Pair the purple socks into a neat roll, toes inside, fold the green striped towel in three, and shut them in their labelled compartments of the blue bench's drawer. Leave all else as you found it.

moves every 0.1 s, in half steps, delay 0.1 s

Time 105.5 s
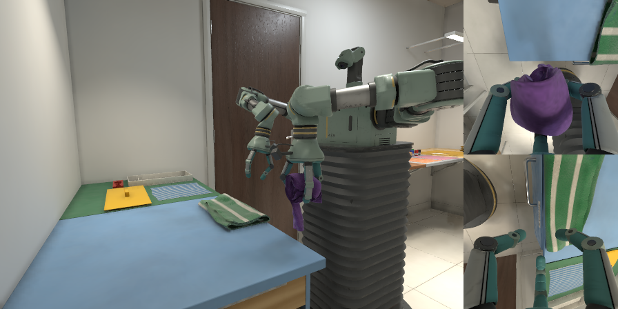C507 R522548473476597489403477508056t500464646i531518647m469518647e523466544 L549548400500600500417500556031t500528646i518489647m482489647e617483380

B493501500
B492501500
B491501500
B491502500
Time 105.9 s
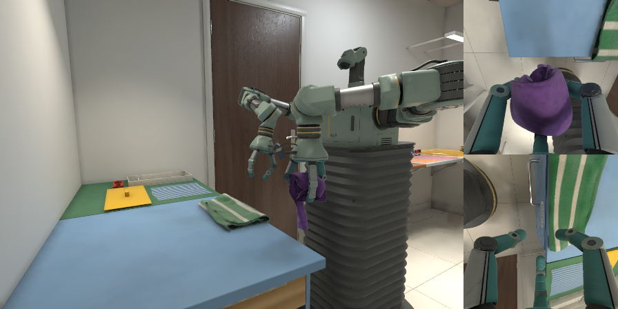C507 R526548474476596489403477508056t500464646i531518647m469518647e526466545 L553548401500600500417500556031t500528646i518489647m482489647e620483381

B490502500
B490501500
B490501500
B490502500
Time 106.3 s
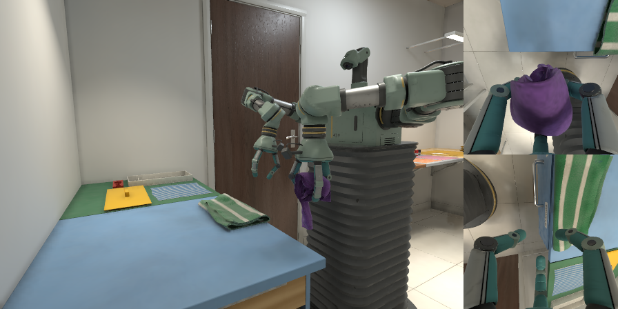C507 R530548475476596489403477508056t500464646i531518647m469518647e530466547 L557548403500600500417500556031t500528646i518489647m482489647e624483382

B490502500
B491501500
B492501500
B494501500
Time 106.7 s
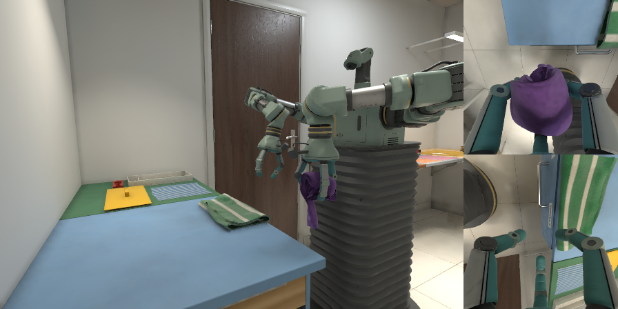C507 R534548477476596489403477508056t500464646i531518647m469518647e534466548 L561548404500600500417500556031t500528646i518489647m482489647e628483383

B495501500
B496500500
hold
B499500500
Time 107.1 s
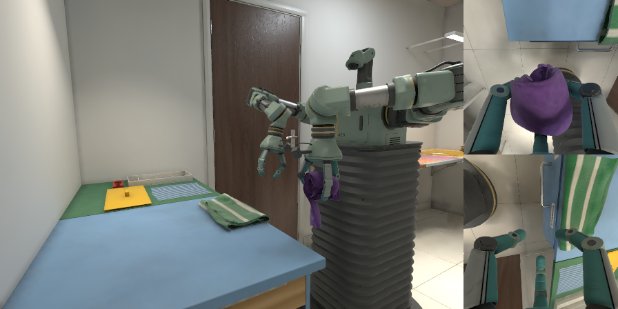C507 R535548477476596489403477508056t500464646i531518647m469518647e535466548 L562548404500600500417500556031t500528646i518489647m482489647e630483384

B497501500
B495501500
B494501500
hold
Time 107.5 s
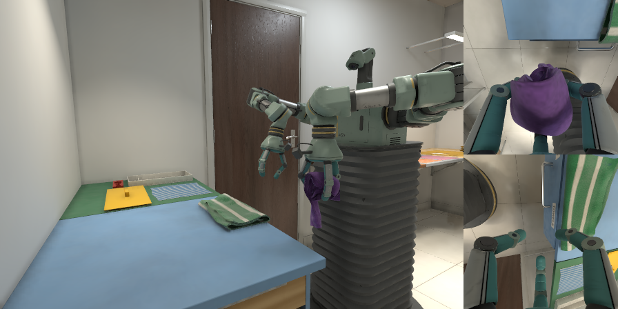C507 R537548478476597489403477508056t500464646i531518647m469518647e537466549 L564548405500600500417500556031t500528646i518489647m482489647e631483384

hold
hold
hold
hold
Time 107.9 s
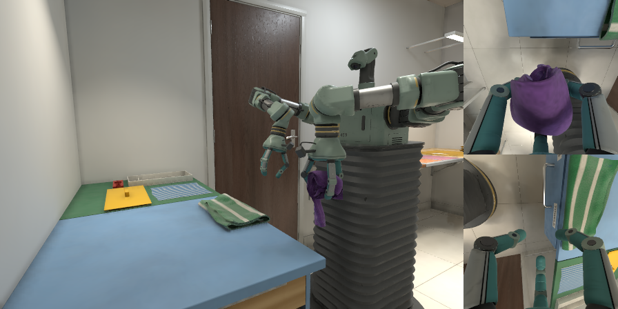C507 R537548478476596489403477508056t500464646i531518647m469518647e537466549 L564548405500600500417500556031t500528646i518489647m482489647e632483384

hold
hold
hold
hold
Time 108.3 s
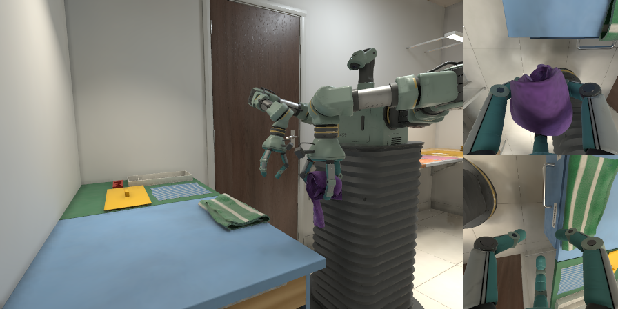C507 R537548478476596489403477508056t500464646i531518647m469518647e537466549 L565548405500600500417500556031t500528646i518489647m482489647e632483384

hold
hold
hold
hold
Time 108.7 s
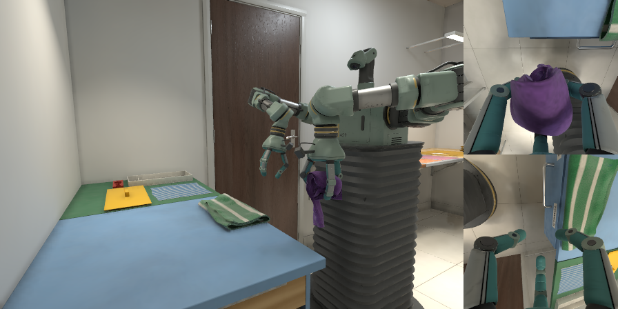C507 R537548478476596489403477508056t500464646i531518647m469518647e537466549 L564548405500600500417500556031t500528646i518489647m482489647e632483384

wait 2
R512522484500490506500
R523550463500482512500
R535576443502472516500
R537586433502470520500
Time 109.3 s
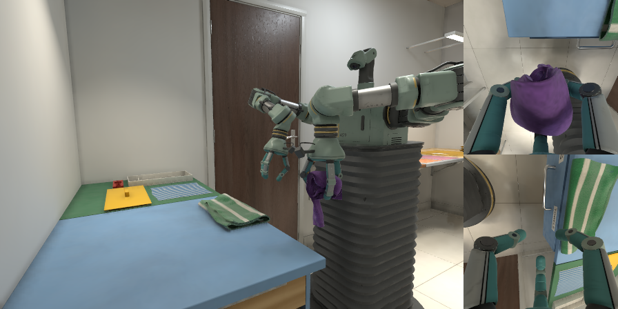C507 R540554474472595488404472501056t500464646i531518647m469518647e538470540 L564548405500600500417500556031t500528646i518489647m482489647e632483384

R533592431502466522500
R523598436502466522500
R501600444504466522500
R481600452504466522500
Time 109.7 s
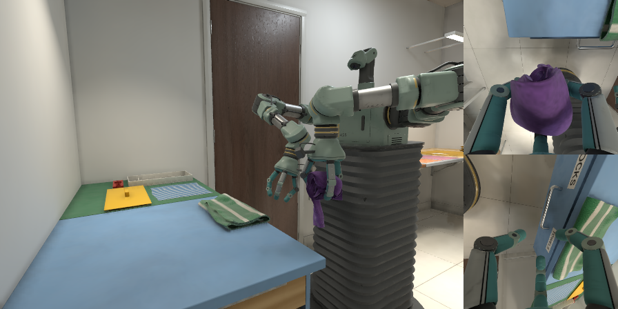C507 R544572460463591483411460480056t500464646i531518647m469518647e542482523 L564548405500600500417500556031t500528646i518489647m482489647e632483384

R469588463504470520500
R469570473502476516500
R480540486502486510500
R492516496
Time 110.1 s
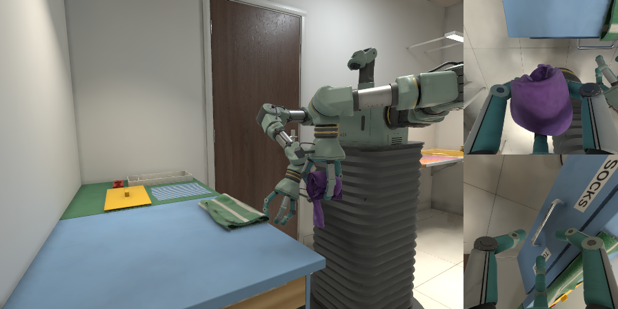C507 R539588453456587479421451463056t500464646i531518647m469518647e545493517 L564548405500600500417500556031t500528646i518489647m482489647e632483384

hold
hold
hold
R490516498
R480538492
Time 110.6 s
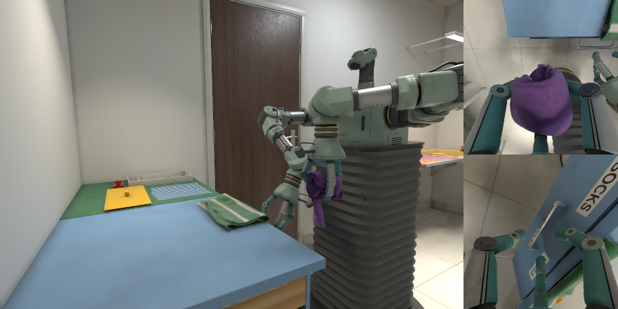C507 R538589453455587478422450462056t500464646i531518647m469518647e545494516 L564548405500600500417500556031t500528646i518489647m482489647e632483384

R472554489
R470554487498500502500
R472552489
R474548491
